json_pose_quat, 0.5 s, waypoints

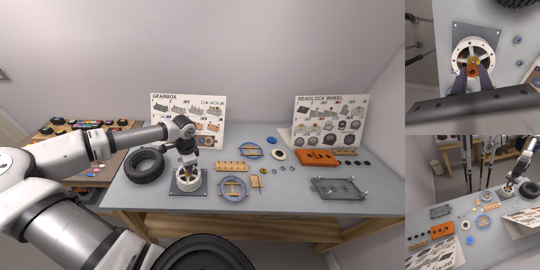R 615 60 113, 0 -1 -100, 94 35 0, 25. Base. Head 0 42. Camera 253 1 627, 74 0 -67, 0 -100 0
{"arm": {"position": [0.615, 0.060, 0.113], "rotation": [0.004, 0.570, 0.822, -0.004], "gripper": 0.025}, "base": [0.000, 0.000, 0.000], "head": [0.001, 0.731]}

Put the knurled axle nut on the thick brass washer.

{"arm": {"position": [0.617, 0.064, 0.109], "rotation": [0.003, 0.567, 0.823, 0.000], "gripper": 0.021}, "base": [0.000, 0.001, 0.000], "head": [-0.005, 0.734]}
